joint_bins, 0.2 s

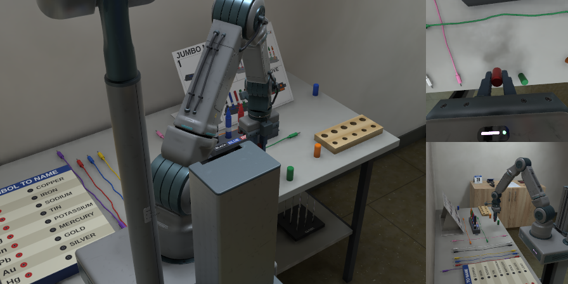R joints 69 35 10 115 -11 31 -49, 280 -396 105, 0 0 -100, -4 -100 0, 20. Torso joints 549. Base. Camera -733 430 1055, 68 -45 -58, -56 -83 -2

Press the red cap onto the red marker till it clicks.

118 131 130 104 131 149 135 0 128 128 128 128
